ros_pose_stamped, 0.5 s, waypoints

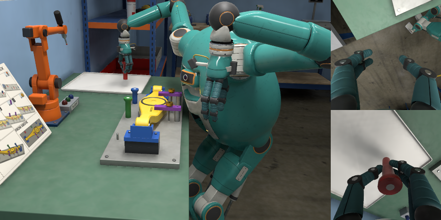R 262 -581 901, -2 0 -100, -31 95 0, 13, tips 0 -14 145, 12 15 146, -12 17 147. L 296 464 1034, 0 -1 -100, -76 -65 1, 59, tips 0 39 145, 12 -38 147, -12 -38 147. Base. Camera 728 1178 1330, -35 -87 -34, -93 37 3
right_pose: {position: {x: 0.2618, y: -0.5812, z: 0.9005}, orientation: {x: 0.159, y: -0.987, z: -0.001, w: 0.008}}
right_gripper: {position: 0.0128}
right_thumb: {thumb_x: 0.0000, thumb_y: -0.0139, thumb_z: 0.1449}
right_index: {index_x: 0.0115, index_y: 0.0151, index_z: 0.1460}
right_middle: {middle_x: -0.0115, middle_y: 0.0168, middle_z: 0.1466}
left_pose: {position: {x: 0.2964, y: 0.4636, z: 1.0336}, orientation: {x: 0.909, y: -0.416, z: 0.001, w: 0.006}}
left_gripper: {position: 0.0595}
left_thumb: {thumb_x: 0.0000, thumb_y: 0.0388, thumb_z: 0.1455}
left_index: {index_x: 0.0115, index_y: -0.0379, index_z: 0.1469}
left_middle: {middle_x: -0.0115, middle_y: -0.0376, middle_z: 0.1466}
base: {forward: 0.0000, left: 0.0000, turn_left: 0.000}

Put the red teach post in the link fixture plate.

right_pose: {position: {x: 0.3178, y: -0.4102, z: 0.9269}, orientation: {x: 0.094, y: -0.996, z: 0.000, w: 0.007}}
right_gripper: {position: 0.0000}
right_thumb: {thumb_x: 0.0000, thumb_y: 0.0109, thumb_z: 0.1320}
right_index: {index_x: 0.0115, index_y: -0.0034, index_z: 0.1374}
right_middle: {middle_x: -0.0115, middle_y: -0.0042, middle_z: 0.1376}
left_pose: {position: {x: 0.2963, y: 0.4639, z: 1.0338}, orientation: {x: 0.909, y: -0.416, z: 0.002, w: 0.006}}
left_gripper: {position: 0.0605}
left_thumb: {thumb_x: 0.0000, thumb_y: 0.0397, thumb_z: 0.1454}
left_index: {index_x: 0.0115, index_y: -0.0386, index_z: 0.1469}
base: {forward: -0.0002, left: -0.0001, turn_left: 0.000}
